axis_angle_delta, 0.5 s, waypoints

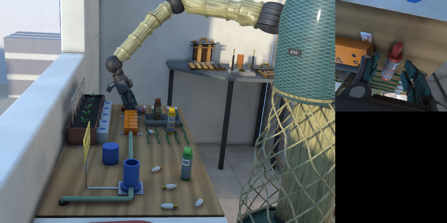R 556 -662 39, -31 26 -91, -63 -77 0, 62. Camera 1538 829 633, -60 -73 -33, -78 62 6

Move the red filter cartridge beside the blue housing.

position: 0.0 0.0 -0.8; rotation: -0.11 -0.98 -0.15 0.4; gripper: 2.2
